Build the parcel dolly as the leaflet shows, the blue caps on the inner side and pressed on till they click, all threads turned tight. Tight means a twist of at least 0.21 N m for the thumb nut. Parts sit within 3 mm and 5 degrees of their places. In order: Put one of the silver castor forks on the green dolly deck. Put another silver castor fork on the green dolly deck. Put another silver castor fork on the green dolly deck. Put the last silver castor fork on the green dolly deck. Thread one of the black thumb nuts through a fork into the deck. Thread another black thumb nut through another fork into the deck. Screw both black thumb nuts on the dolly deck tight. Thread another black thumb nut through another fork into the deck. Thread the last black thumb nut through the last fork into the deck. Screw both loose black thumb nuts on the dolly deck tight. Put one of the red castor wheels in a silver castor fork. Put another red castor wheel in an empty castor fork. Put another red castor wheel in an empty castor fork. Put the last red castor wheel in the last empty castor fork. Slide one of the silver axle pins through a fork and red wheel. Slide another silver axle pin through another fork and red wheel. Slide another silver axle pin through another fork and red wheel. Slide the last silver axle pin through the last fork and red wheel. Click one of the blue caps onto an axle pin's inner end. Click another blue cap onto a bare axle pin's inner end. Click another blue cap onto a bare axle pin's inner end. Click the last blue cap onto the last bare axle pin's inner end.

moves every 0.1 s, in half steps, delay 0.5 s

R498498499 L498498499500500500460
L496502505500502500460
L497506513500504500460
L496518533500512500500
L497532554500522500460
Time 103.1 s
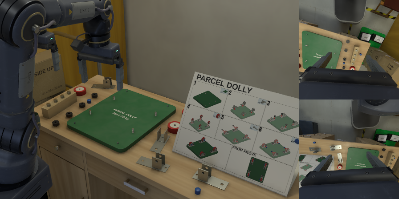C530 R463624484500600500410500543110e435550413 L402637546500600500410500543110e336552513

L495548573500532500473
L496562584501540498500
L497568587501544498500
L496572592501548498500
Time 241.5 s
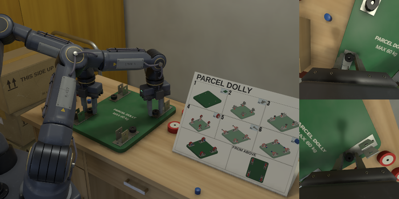C530 R503693553500600500582500557034e435618517 L437693558500600500598500482033e364606564

R500498497500390500500 L500500497500390500500
R498498499500392500500 L500500497500392500500
R498498499500392500500 L498500499500392500500
R498500499500390500500e522490482 L500498500500390500500
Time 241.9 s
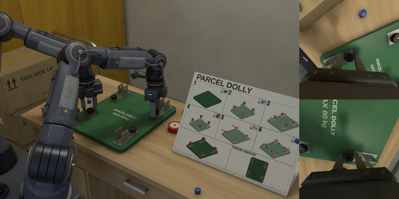C530 R503693553500600500519500598034e439614513 L437693559500600500583500556033e366602558

R498500499500392500500 L498498499500392500500
R498498499500392500500 L498498499500392500500
R500496500500392500500 L498498499500392500500e509492482
R498498499500390500500 L498498499500390500500
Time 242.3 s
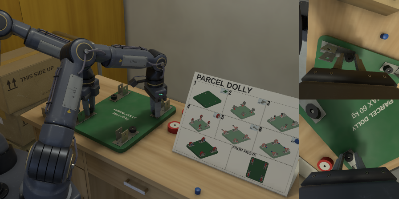C530 R504693553500600500444500583034e444610509 L437693558500600500520500598033e368598553

R498500499500392500500e521494483 L498500499500392500500
R500498497501390498500 L498500499500390500500
R498498499501392498500 L498500499500392500500
R498498499500390500500 L500498500500390500500
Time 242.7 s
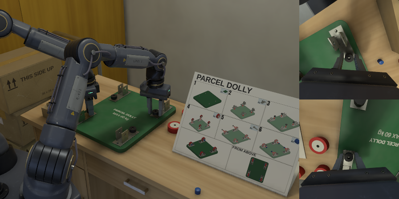C530 R504693553500600500402500519034e448607504 L437693558500600500445500583033e369596547

R498500499500392500500e525500484 L501498498500392500500
R498498499500392500500 L498498499500392500500
R498498499500390500500 L498498499501390498500
R498498499500392500500 L498500499501392498500
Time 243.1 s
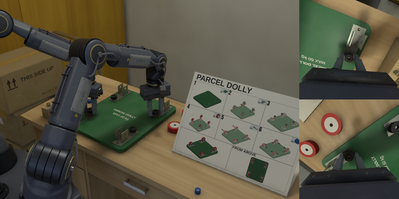C530 R504693553500600500417500445034e453605500 L437693558500600500402500521033e372594542

R498498499500402500500e520500488 L498500499500400500500
R498498499500422500500 L498498499500420500500
R497498500500448500487 L498498499500448500488
R500500497500474500500 L498500499500476500500
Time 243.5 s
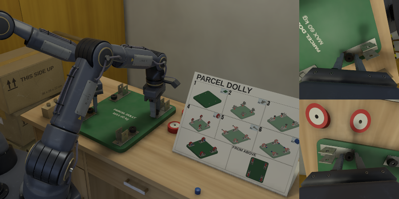C530 R503693553500600500479500402034e459605496 L437693558500600500416500446033e374593536

R498498499
hold
hold
hold
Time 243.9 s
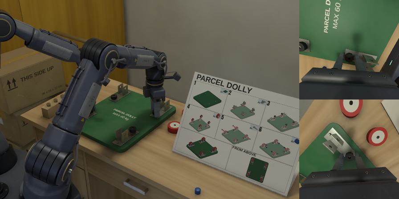C530 R504693553500600500536500407034e462605493 L437693558500600500459500409033e377592531

R499498502501514498500 L498498499500512500494
R499498502501536498500 L498498499500536500500
R497498500500564500500 L498498499500564500500
R497498500500588500500e478502518 L498498499500588500500
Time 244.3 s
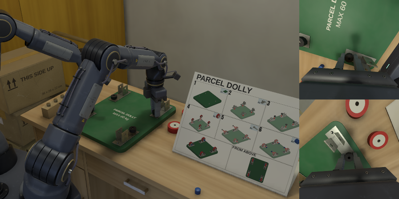C530 R504693552500600500539500408025e462605493 L437693558500600500462500408026e377592531

R497498500501602498500 L498498499500602500500
R497498500501608498500 L498498499500608500500
R497498500500610500500 L498498499500608500500
R497498500500610500500e473506524 L498498499500610500500
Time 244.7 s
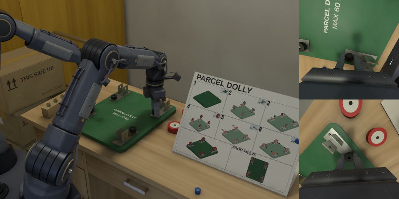C530 R504693553500600500516500401025e461605494 L437693558500600500440500420026e376592533

R497498500500610500500 L498498499500610500500
R497498500500608500500 L498498499500608500500
R497498500500610500500 L498498499500610500500
R497498500500610500500e472512526 L498498499500610500500
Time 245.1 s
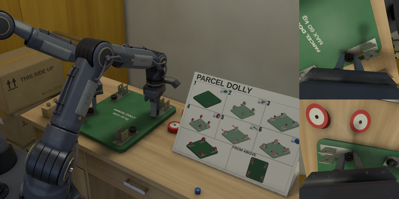C530 R504693553500600500444500417025e456605498 L437693558500600500402500481026e373594539

R497498500500610500500 L498498499500610500500
R497498500500608500500 L498498499500608500500
R497498500500608500500 L498498499500608500500
R496498499500610500500e474518526 L498498499500610500500
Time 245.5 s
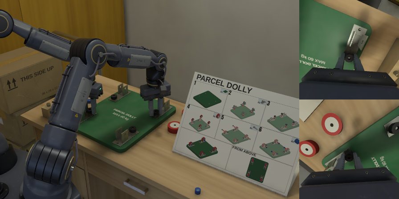C530 R504693553500600500402500480025e451606502 L437694558500600500417500556026e371595545

R496498499500610500500 L498498499500612500500
R496498499500608500500 L498498499500608500500
R496498499500610500500 L498496499500610500500
R496498499500610500500e477522525 L498496499500610500500
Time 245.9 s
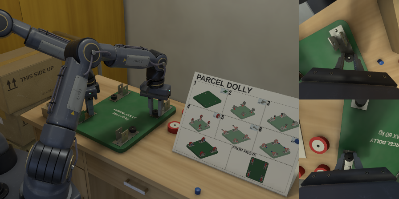C530 R504694553500600500416500554025e446608506 L437694558500600500480500598026e369597550

R496496499500610500500 L498496499500608500500
R496496499500610500500 L498496499500608500500e492522532
R497496500500608500500 L498496499500608500500
R497496500500608500500e484526523 L498496499500610500500
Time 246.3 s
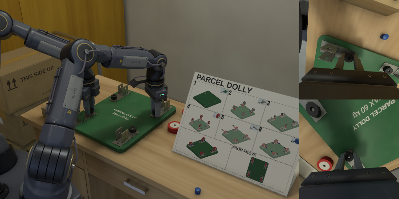C530 R504694553500600500479500598025e441612511 L437694558500600500555500583026e367600555

R497496500500608500500 L498496499500610500500
R497496500500610500500 L498496499500610500500
R497496500500588500500e489522517 L498496499500586500500
R497496500500544500500 L498496499500544500500
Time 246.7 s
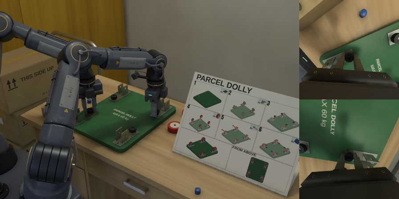C530 R504694553500600500554500584025e437616515 L437694558500600500598500521026e365604561

hold
hold
hold
hold
